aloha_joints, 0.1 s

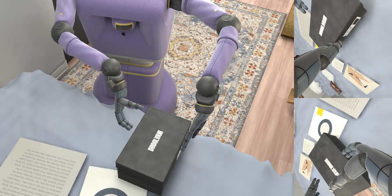R joints 100 -7 -85 59 -118 51 -12, 716 172 742, 36 88 -29, 26 -40 -88, 83, tips 17 -11 104, 26 91 106, 7 91 106. L joints 122 46 -115 65 90 -46 -78, 777 448 746, 53 61 -59, -22 77 60, 27, tips 51 -88 63, 26 -130 84, 7 -130 84. Torso joints 93. Camera 1445 352 1651, -67 -12 -73, -20 98 2
[2.124, 0.803, -2.010, 1.132, 1.574, -0.799, -1.361, 0.32, 0.051, -0.088, 0.063, 0.026, -0.130, 0.084, 0.007, -0.130, 0.084, 1.742, -0.115, -1.488, 1.021, -2.062, 0.895, -0.203, 1.00, 0.017, -0.011, 0.104, 0.026, 0.091, 0.106, 0.007, 0.091, 0.106, 0.093]

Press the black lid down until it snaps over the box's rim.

[2.157, 0.805, -2.016, 1.202, 1.528, -0.825, -1.278, 0.31, 0.051, -0.088, 0.063, 0.026, -0.129, 0.085, 0.007, -0.130, 0.084, 1.762, -0.193, -1.471, 0.906, -2.027, 0.896, -0.255, 1.00, 0.017, -0.011, 0.104, 0.026, 0.091, 0.107, 0.007, 0.091, 0.107, 0.093]
